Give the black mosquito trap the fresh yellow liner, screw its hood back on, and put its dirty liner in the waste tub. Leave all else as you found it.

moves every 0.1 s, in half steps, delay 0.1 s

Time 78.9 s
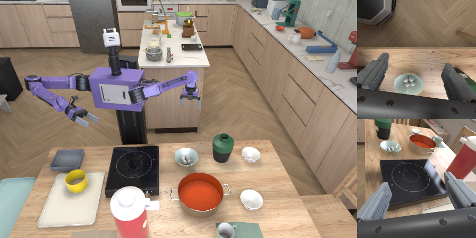C538 R384715511587535465481459411094e272694585 L523725566500600500599500488094e448678529

hold
L498500501
L496504505502500503500
L488510511506500510500
L479520519511500519500e510492501
L466526526516502528500e512486505
L455530534520504535500e516480507
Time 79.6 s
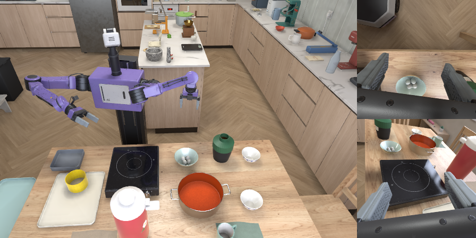C538 R384715511587535465481459411094e272694585 L520727568494600504599507489094e449677529

L444530543524506544500e519480505
L435530548528508551500e523476508
L427524554533512559500e525474509
L422516557537516566500e529470511
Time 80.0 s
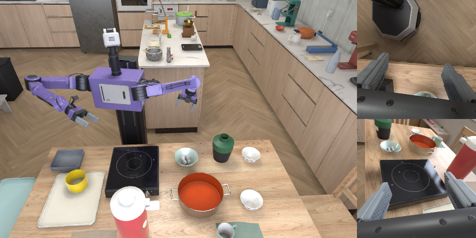C538 R384715511587535465481459411094e272694585 L511732575469593518593533488094e453674530

L421502563540522572500e533468514
L424488565543530577500e534466515
L435474564545538580500e536464519
L452460561545548585500e538464522
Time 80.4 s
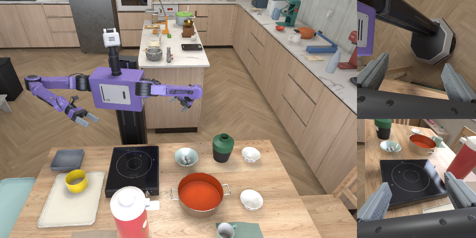C538 R384715511587535465481459411094e272694585 L497733586439566544569572490094e458668533

L478452556546560586500e540462526
L508448546543570586500e541462528
L538450531541582585500e541460532
L569460509536594581500e540460535
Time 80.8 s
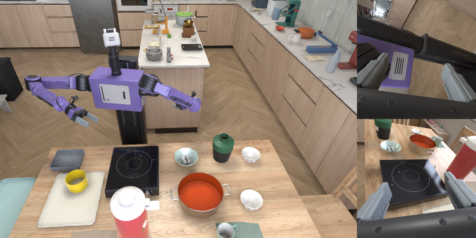C538 R384715511587535465481459411094e272694585 L494725595439516578522597497094e465662537

L597474480530608575500e540460539
L617494439522618568500e540460542
L620514391514626558500e536464539
L601530340506628547500e525474532
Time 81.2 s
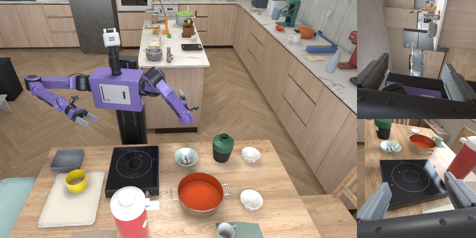C538 R384715511587535465481459411094e272694585 L510721591498484599481597515094e472655544

L559538299497622536500e507486517
L510538272492610527500e490498499
L460534261489600522500e477506488
L418530264486594519500e471512482
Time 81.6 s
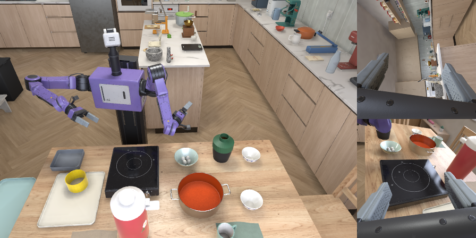C538 R384715511587535465481459411094e272694585 L520727557564492576476592530094e472654545

L383524275482590521500e470514483
L354514293480586522500e471512484
L331506317478578526500e473512485
L316504356474566531500e481510487
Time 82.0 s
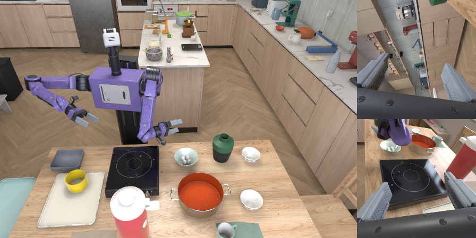C538 R384715511587535465481459411094e272694585 L500731519594508533481593532094e466656542

L310512411470548544500e497508490
L311524473470526561500e514506497
L317528522474506572500e530504499
L325520552480494578500e539504501
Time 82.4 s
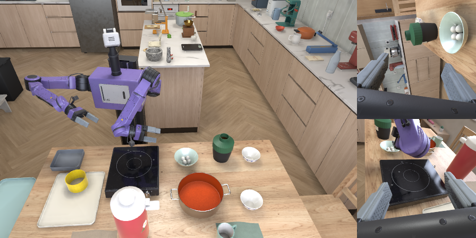C538 R384715511587535465481459411094e272694585 L468733504593537503464590523094e467657541

L336504555488490580500e547508499
L351492540499492583500e562518495
L378482504509498585500
L416480465515506583500
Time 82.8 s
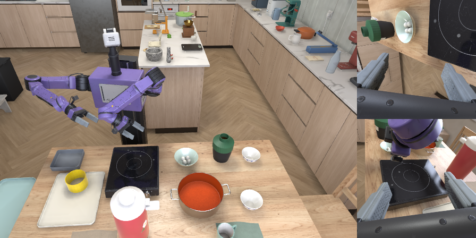C538 R384715511587535465481459411094e272694585 L440733512566575502426565515094e476659541

L452480435515512576500
L483482420509514566500
L503484420504512555500
L513486426500510548500
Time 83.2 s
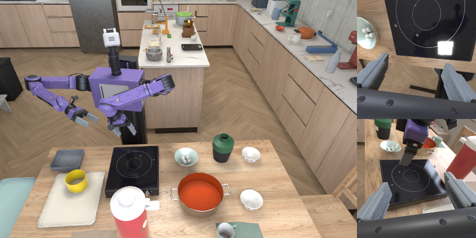C538 R384715511587535465481459411094e272694585 L431729501529596504407527524094e490669539

L520486434497508540500
L525488442495506532500
L525490451495504524500
L522492465495502516500
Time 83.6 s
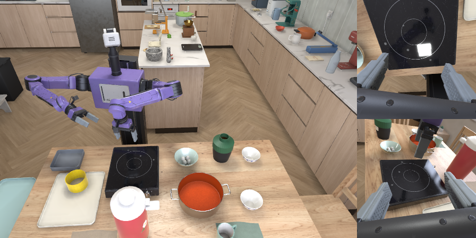C538 R384715511587535465481459411094e272694585 L435727490506600502404505528094e499677540

L513494479497500511500
L508498489
L503500496
hold
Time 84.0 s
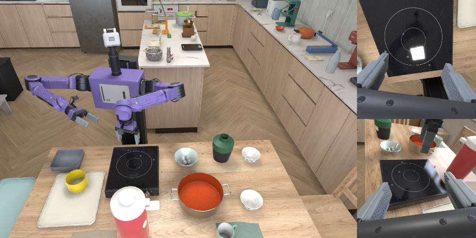C538 R384715511587535465481459411094e272694585 L437726486500600500404500528094e501678540

hold
hold
B500500504
B500500510
B500500517
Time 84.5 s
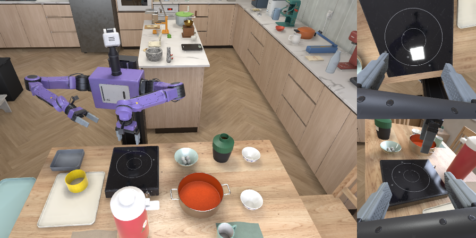C538 R385715511587535466482459411094e272694584 L438726486500600500404500527094e502678541

B500500523
B500500530
B500500536
R503500501 L503500501 B500500542
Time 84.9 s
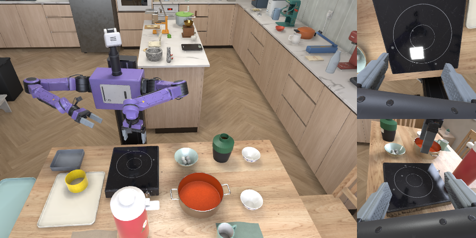C538 R393715510590535473489459410094e276694573 L449726489500600500402500520094e508678549

B500500547
B500500553
B500500558
B500500564
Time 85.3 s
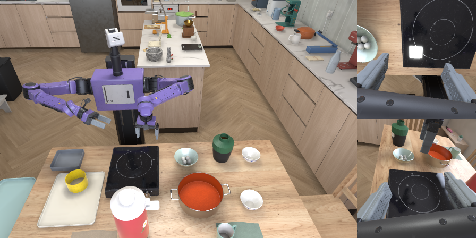C538 R409715510593535486502459409094e284694556 L467726497500600500400500505094e517678565

B500500568
L501500502 B500500572
B500500576
B500500580
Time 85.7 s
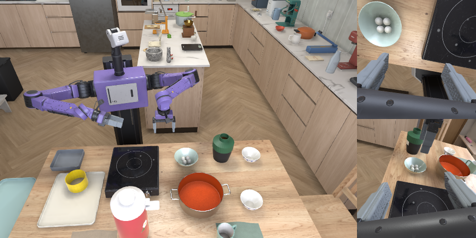C538 R431715513594535505520459411094e299694533 L490726513500600500401500485094e525678589

B500500583
B500500585
R501498502 B500500588
L501498502 B500500590
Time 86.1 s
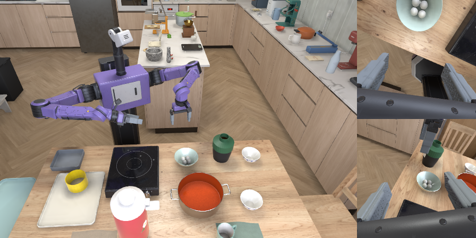C538 R455715523590535527540459418094e322694511 L513726536500600500407500463094e529678618

B500500592
R501500502 B500500592
B500500593
R500500500 B500500593
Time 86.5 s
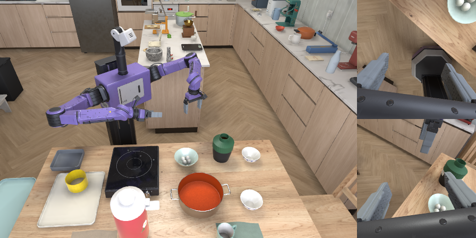C538 R478715539580535549560459431094e352694494 L530726567500600500420500440094e525678651

B500500593
B500500591
B500500590
B500500588
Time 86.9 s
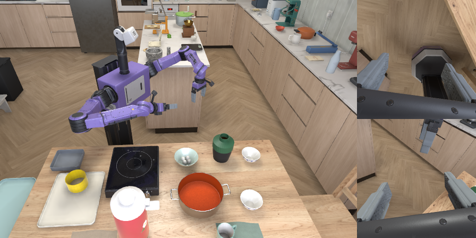C538 R496715561565535567575459449094e386694485 L539726601500600500438500422094e513678681

B500500586
B500500583
B500500580
B500500576
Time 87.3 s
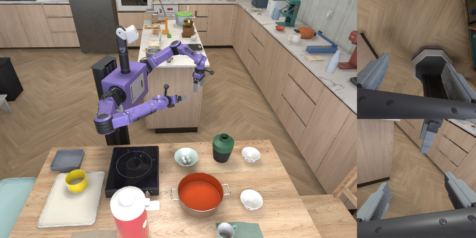C538 R507715585547535581585459468094e418694485 L540726634500600500458500409094e495678705

L499500498 B500500572
B500500568
R499500498 B500500563
B500500558
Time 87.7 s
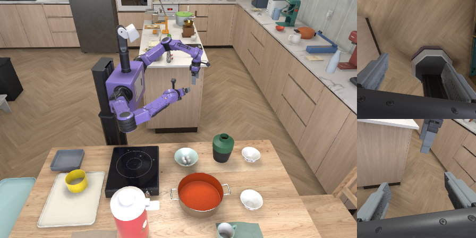C538 R512715605531535588590459485094e443694490 L534726660500600500476500403094e477678721

B500500553
B500500548
B500500541
R499500498 B500500535
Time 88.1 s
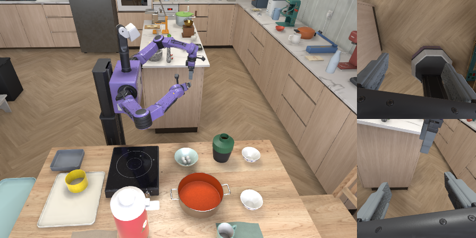C538 R513715620519535592591459497094e460694497 L527726677500600500490500401094e463678730

L501500497 B500500529
B500500523
B500500516
R501500497 L501500497 B500500510
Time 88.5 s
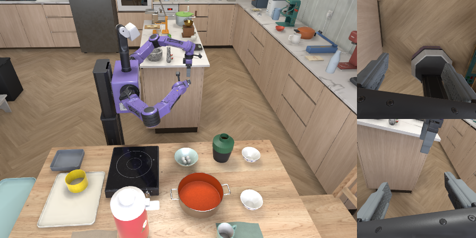C538 R512715628512535593591459504094e468694501 L523726685500600500496500400094e455678734

B502500504
B509500501
B523500499
B538500499
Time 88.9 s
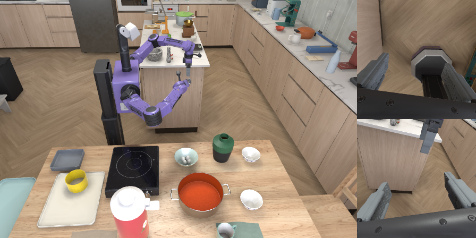C538 R515714628512535593591458504094e473694502 L525726686500600500497500400094e458678735

B551500499
B559500500
B564500500
B566500500
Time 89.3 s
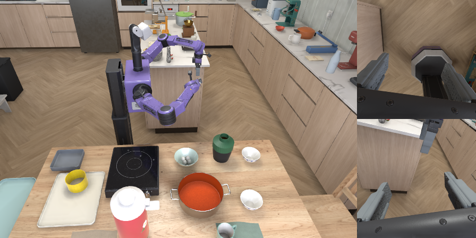C538 R538715632512535593591459504094e495694505 L549726690500600500497500400094e480678738

B563500500
B556500500
B545500500
B533500500
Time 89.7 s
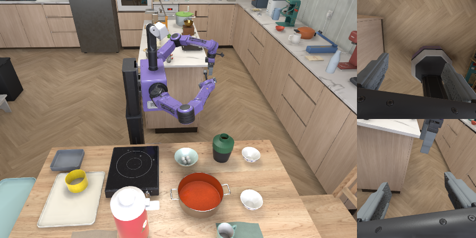C538 R562715635511535593591459504094e518694508 L573727693499600500497500400094e503678741

B518500500
B506500498
B499500491
B499500482
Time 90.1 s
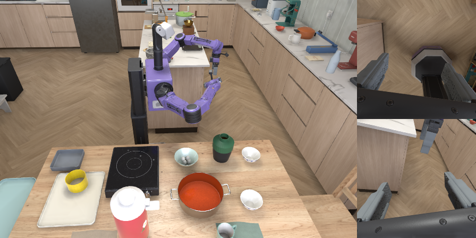C538 R565715635512535593591459504094e522694508 L577726693500600500496500400094e508678741

B499500471
L505500497 B500500462
R503500496 L503500498500502500500 B500500453
L501498497 B501500445
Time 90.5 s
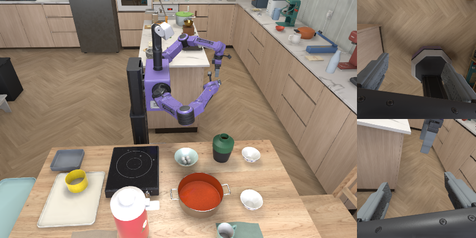C538 R566715624521535591591459495094e509694502 L583726680500600500487500401094e519678735

B500500438
R499500498 B500500432
B500500426
L499500498 B500500421
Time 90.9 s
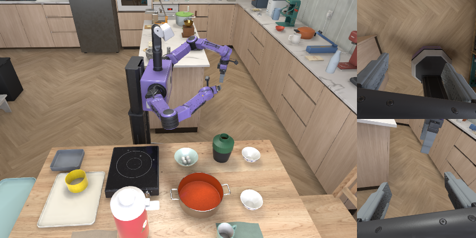C538 R563715603538535586588459478094e485694495 L591726656500600500468500405094e538678722

B500500417
B500500414
B500500412
B500500411
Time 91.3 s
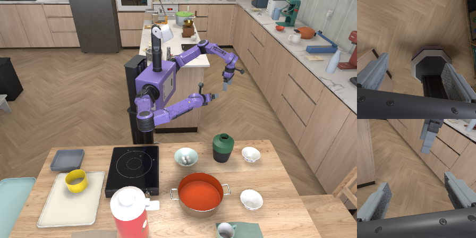C538 R555715579557535574581459458094e453694491 L594726623500600500446500416094e559678699

B500500411
B500500412
B500500415
B500500419
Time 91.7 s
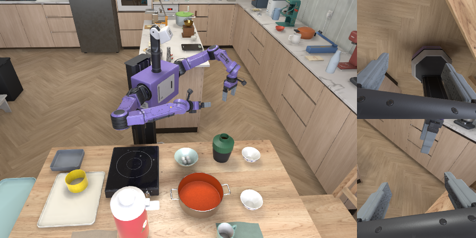C538 R540715556573535558568459439094e420694496 L588726589500600500427500431094e573678672

B500500423
B500500428
B500500435
B500500442
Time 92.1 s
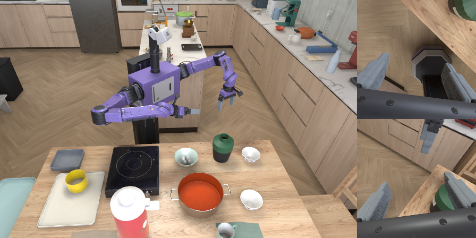C538 R524715540584535542554459427094e395694506 L578726563500600500415500448094e580678647

B500500450
B500500458
L501500502 B500500468
L502500503 B500500477
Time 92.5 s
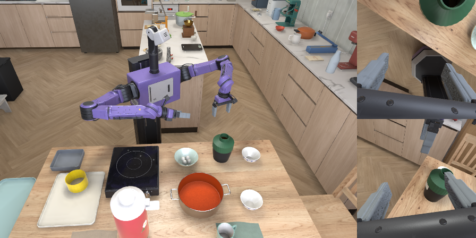C538 R512715533588535531545459421094e380694515 L569726549500600500409500458094e582678632

R503500501 B500500486
R504500503 L502500503
hold
hold
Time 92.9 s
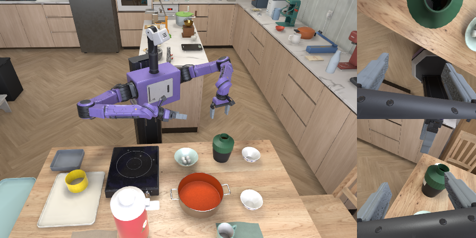C538 R510715531589535529543459419094e378694516 L568726546500600500408500461094e582678629

hold
hold
R516520496506510503500 L504506475500508500500
R532540491511520508500 L512512448500516500500
R549564486518530511500 L519518419500530500500
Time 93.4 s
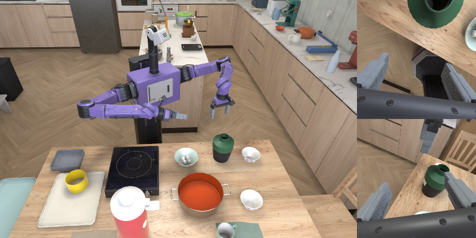C538 R512716531589535527541460418094e380693515 L568726545500600500407500463094e581679626

R559574483521534513500 L523522402500536500500
R562582484524538514500 L523524398499542498500
R559582483524540514500e658326540 L523524398499544498500
R556582473522542515500e670352554 L520522413499546498500
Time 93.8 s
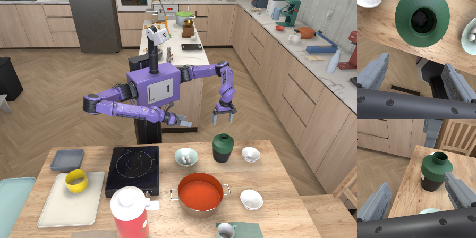C538 R522729530591539516527475407094e399671517 L572730529500600501402500482094e576682610

R556582469521544513500e665408549 L516516431497544499500
R560588471521542513500e668444550 L508510457497544499500
R562594476521542513500e672468557 L503506477497544499500
R569600480521540513500e679490565 L502502495499544498500
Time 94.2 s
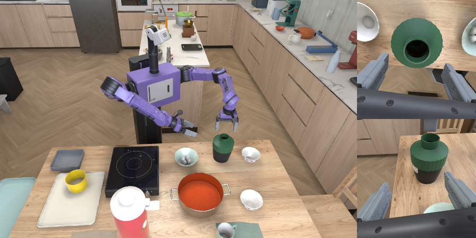C538 R532743525589546500505489401094e426659524 L574733517500600500400500509094e571687601

R573604482519536513500e672514566 L503500501499544498500
R567594485514526508500e642532553 L500498500500538500500
R554576490508516507500e605538540 L499500498500532500500
R533546493e562526525
